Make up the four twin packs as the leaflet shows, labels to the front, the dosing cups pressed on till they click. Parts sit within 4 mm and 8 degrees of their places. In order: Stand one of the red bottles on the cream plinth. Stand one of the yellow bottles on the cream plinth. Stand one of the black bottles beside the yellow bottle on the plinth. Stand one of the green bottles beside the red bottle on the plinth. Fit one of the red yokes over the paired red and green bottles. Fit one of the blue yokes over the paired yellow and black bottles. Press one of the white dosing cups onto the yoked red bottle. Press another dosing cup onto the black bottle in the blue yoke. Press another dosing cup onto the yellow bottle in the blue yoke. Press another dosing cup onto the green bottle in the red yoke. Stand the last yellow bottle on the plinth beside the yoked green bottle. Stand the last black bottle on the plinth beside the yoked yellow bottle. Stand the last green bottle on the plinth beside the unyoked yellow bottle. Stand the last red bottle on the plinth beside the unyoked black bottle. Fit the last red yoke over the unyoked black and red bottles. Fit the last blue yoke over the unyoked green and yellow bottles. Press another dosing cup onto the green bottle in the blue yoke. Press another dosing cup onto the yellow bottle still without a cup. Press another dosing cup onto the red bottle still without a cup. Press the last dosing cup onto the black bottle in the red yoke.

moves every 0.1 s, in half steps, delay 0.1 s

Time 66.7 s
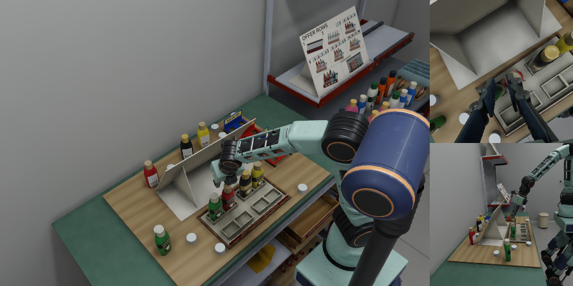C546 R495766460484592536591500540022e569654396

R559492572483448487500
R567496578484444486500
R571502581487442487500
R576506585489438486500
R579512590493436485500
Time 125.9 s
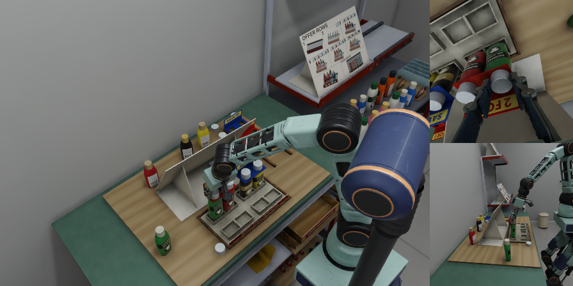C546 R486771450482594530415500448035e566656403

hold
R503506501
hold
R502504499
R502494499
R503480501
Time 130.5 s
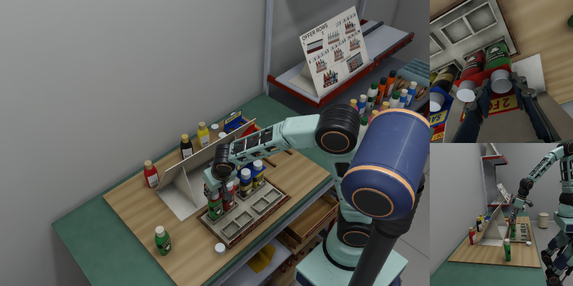C546 R486772450482594529415500448035e565656402

R500508500
R502504499
R502500499
hold
hold
R500504500
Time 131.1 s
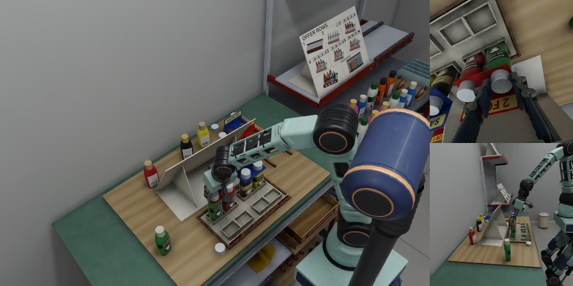C546 R486773450482594529415500448035e564656403

R500510500
R500510500
R502510499500500500511
hold
hold
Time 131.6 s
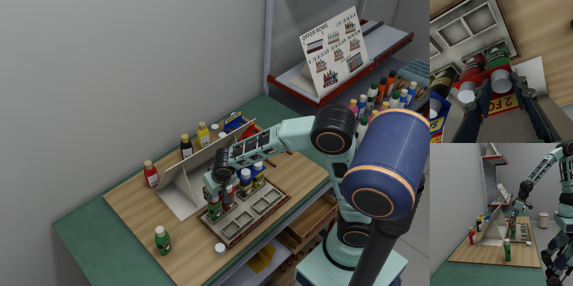C546 R486776450482594529415500448039e563656403

R500502500
hold
R500500500
hold
hold
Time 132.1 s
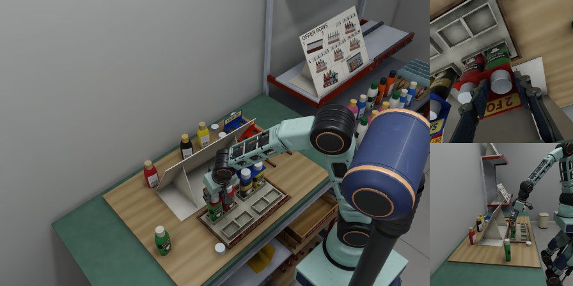C546 R486776450482594529415500448047e563656403

hold
R504476495
R507450493
R509426511504504502500
R506416536507508503500
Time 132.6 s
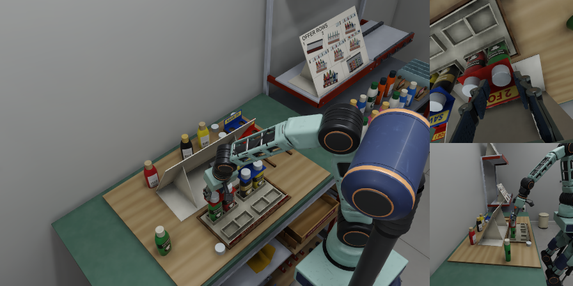C546 R487769450481594530415500448047e567655402

R502412557508510505500
R501416566510510505500
R497416575512512504500
R495422579512512504500
R489434585509512504500
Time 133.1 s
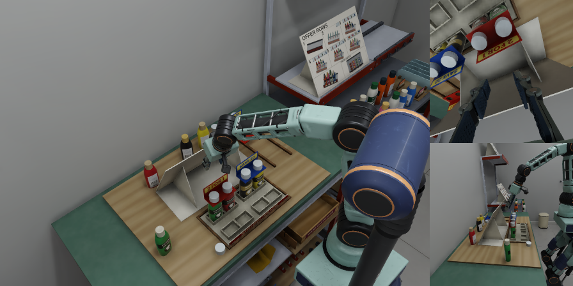C546 R487745466481590540410500457047e575653401

R485444594509514504500
R480472601509514504500
R476500606507516503500
R475524605504518502500e425532539
R475540600504518502500
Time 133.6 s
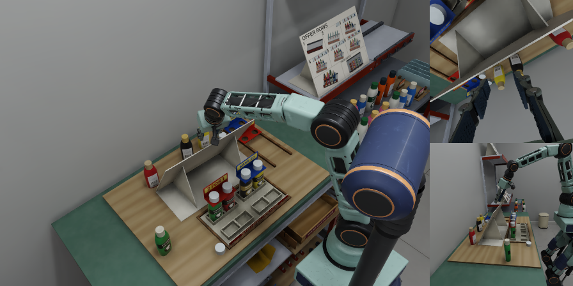C546 R483737492484587547405499469047e565656408

R475550596506518501500
R477554596506518501500
R478558594506516501500
R478558594506516501500
R478558594507516503500
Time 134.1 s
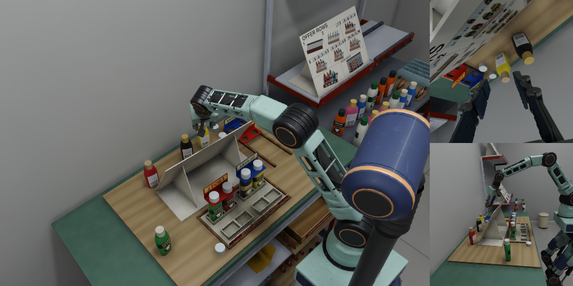C546 R477751518493585552401500485047e545669421

R480558593508514502500
R484558585508512502500
R488554571508508502500
R491544550506504501500
R496534531504502502500
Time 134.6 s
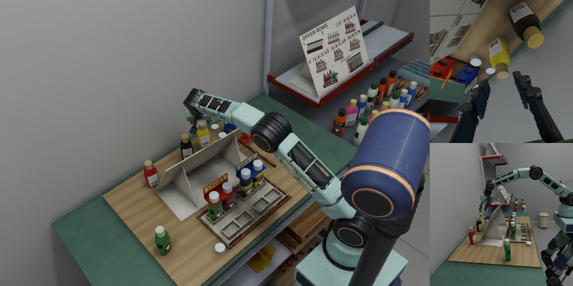C546 R472765541498583556400500497047e532688436

R498518513
hold
hold
hold
R499512510
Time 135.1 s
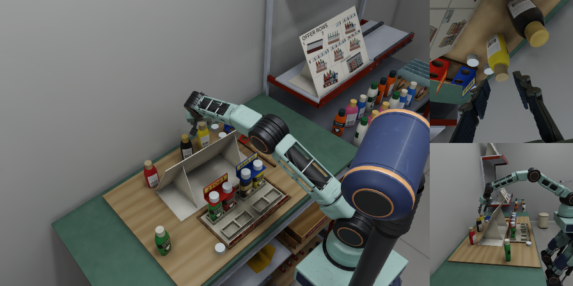C546 R472769543498582557400499497047e531692439

R498526520
R499536524
R499534524
R501528521
R501522516
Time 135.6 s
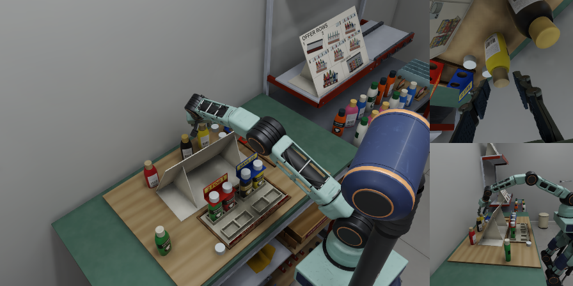C546 R472776549498582557400499497047e529698443

R500512507
hold
hold
hold
hold
R498500501500500500460
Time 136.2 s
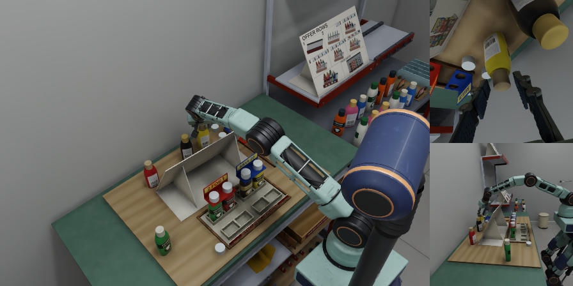C546 R472778550498582557400499497047e529700445

R500500500500500500460
R500500500500500500460
R500500500500500500463
hold
hold
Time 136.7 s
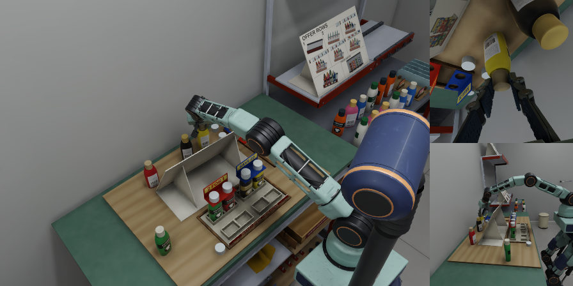C546 R472778550498582557400499497029e529701445

R502488499500502500500
R507466500502504499500
R528446499504512500500
R559436496506526501500
R585434492507538500500e502458461
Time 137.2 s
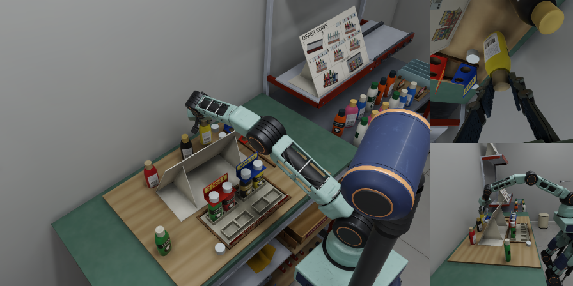C546 R476771550502581559400499504029e530698444

R601432489510548496500e498464459
R604436482510552494500e500472465
R608440478509554495500e501476471
R609444470509554495500e500480474
R611444459507556493500e501482476
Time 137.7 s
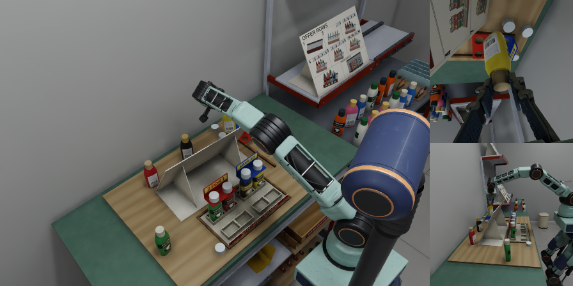C546 R503754546530576558412499547029e531688434

R607450448507556493500e499486479
R599456439506558494500e500490481
R594464423503560493500
R585470410501562494500
R569480399500562496500
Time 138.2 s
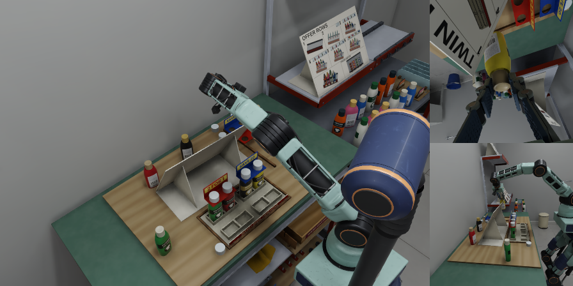C546 R530742529559571538447499585029e532682428

R552490386500564496500
R532500377499566498500
R509510374499564503500e491500485
R492520373498564504500e489502483
R475526376499560506500e489502483
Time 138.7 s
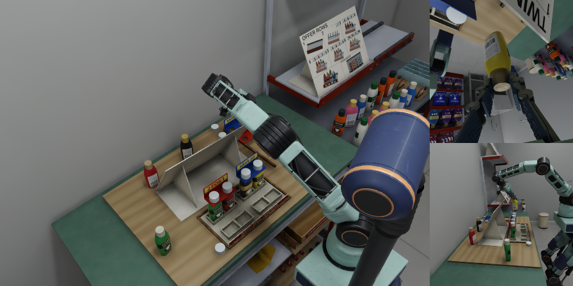C546 R540742498569572499502499600029e532680422

R463532379499560506500e493500481
R455534385500560507500e492500479
R446536390501558506500
R436540393503558508500
R428542399504560507500
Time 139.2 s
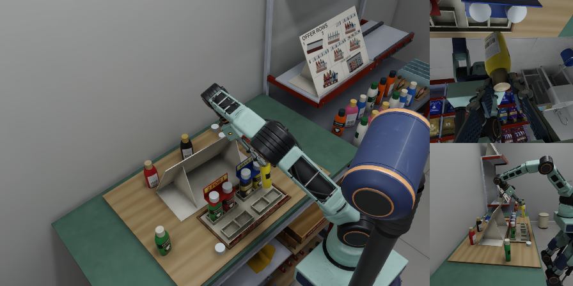C546 R529751467555576466553499584029e530679416

R423542406504560507500
R419544414504558507500e490502469
R419542423506556506500e489504467
R426540433505550504500
R439534451504540502500
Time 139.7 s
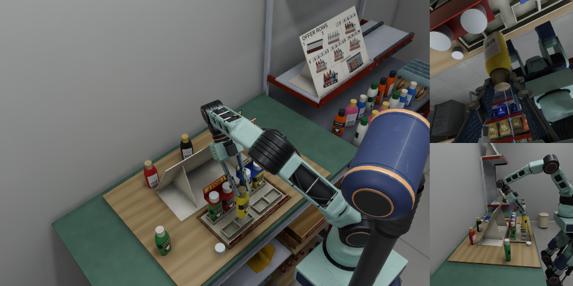C546 R508762444527581448589500546029e528678408

R453530466504530502500
R469526477501520502500
R483516487501510502500
R492506495500504500500
R499500498
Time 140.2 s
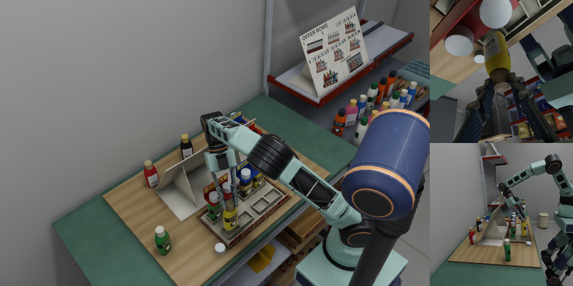C546 R499768437515582445596500527029e527679404

hold
hold
hold
R500514500
R500528500
R500530500
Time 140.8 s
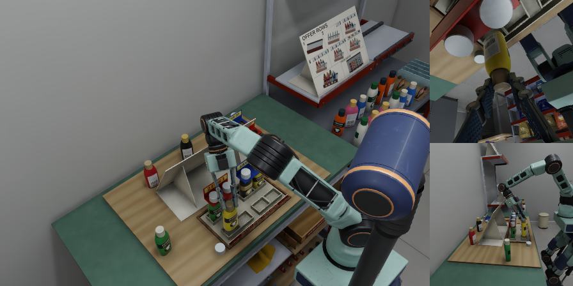C546 R499770437515582445596500527029e527679404

R500526500e487514498
R502524499
R500522500
hold
R500502500
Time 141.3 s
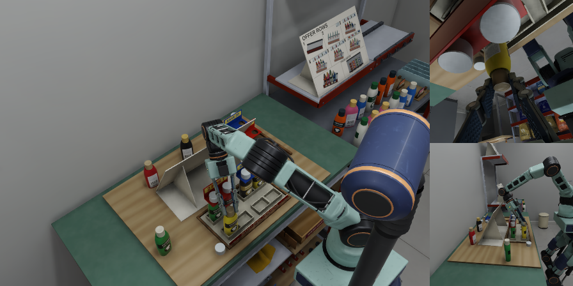C546 R499777437515582444596500527029e524683404

hold
R500500500
R500500500500500500514
hold
R500500500
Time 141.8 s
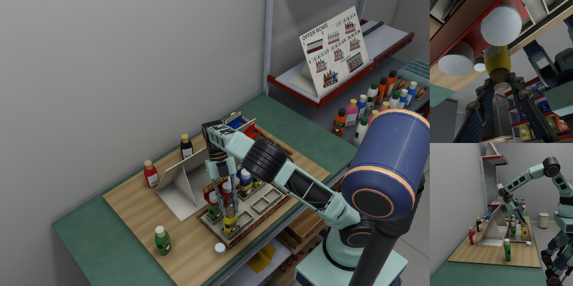C546 R499777437515582444596500527030e524683404

hold
hold
hold
R495480515500498500500
R493458530501492502505
R490444544505470504500
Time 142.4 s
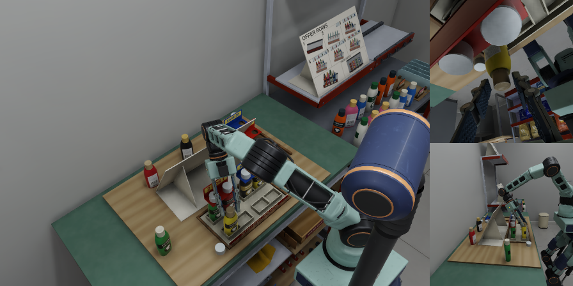C546 R499776438516582445596500527043e524683405

R486442546509448504500
R485442547510436505500e492508503
R484440550509430506500
R485438552510426508500
R484438550508428509500
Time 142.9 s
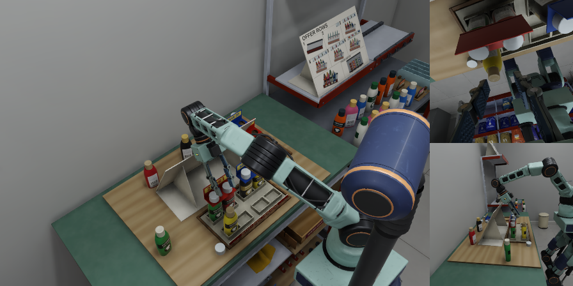C546 R495760450533587463574501568048e524683408

R480434552505426509500
R478436556504428507500
R476440560503428508500e501500509
R472446562500428507500
R468456567500426504500
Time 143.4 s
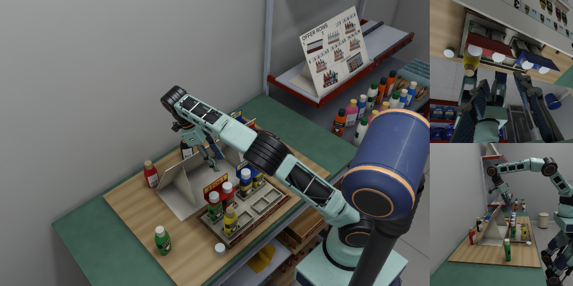C546 R490743465541591493515500599048e525682410

R464466571500426504500
R461482574499428503500
R456496577501426502500
R451512580502426499500
R449522581502428499500
